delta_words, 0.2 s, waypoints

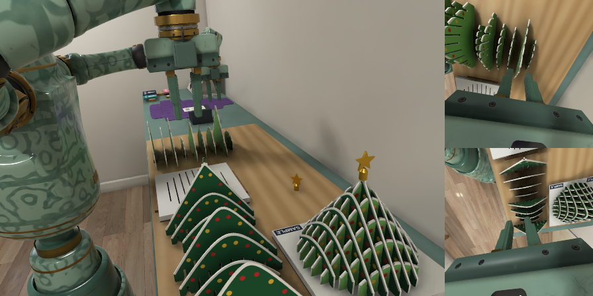R -70 129 499, -1 100 1, 95 1 30, 24. L -50 251 1135, -1 100 1, 96 1 27, 24. Base. Camera 472, -3 38 93, 100 8 0

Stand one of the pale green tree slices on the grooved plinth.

R right 2 down 5 near 7 tipaway 0 L right 4 down 9 away 3 tipaway 0 B500500500
